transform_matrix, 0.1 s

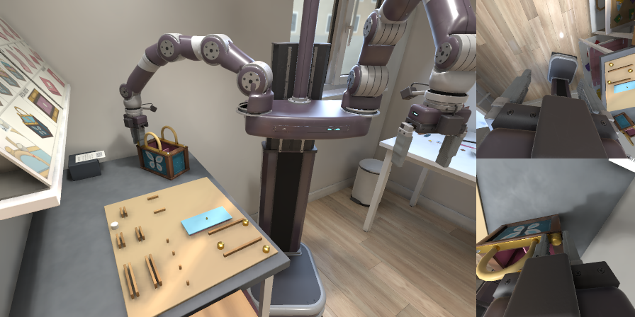R -103 -679 139, 0 0 -100, -55 -84 0, 29. L 425 163 325, 0 0 -100, 0 -100 0, 94. Base. Camera 923 -259 578, -89 2 -45, 1 100 1
right matrix: 0.835 -0.550 0.002 -0.103 -0.550 -0.835 -0.001 -0.679 0.002 -0.001 -1.000 0.139; gripper: 0.029
left matrix: 1.000 0.000 -0.001 0.425 0.000 -1.000 0.001 0.163 -0.001 -0.001 -1.000 0.325; gripper: 0.094
base: 0.000 0.000 0.000

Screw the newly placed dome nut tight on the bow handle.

right matrix: 0.995 -0.102 -0.001 -0.103 -0.102 -0.995 -0.007 -0.680 0.000 0.007 -1.000 0.139
left matrix: 1.000 0.000 -0.001 0.425 0.000 -1.000 0.000 0.163 -0.001 0.000 -1.000 0.325
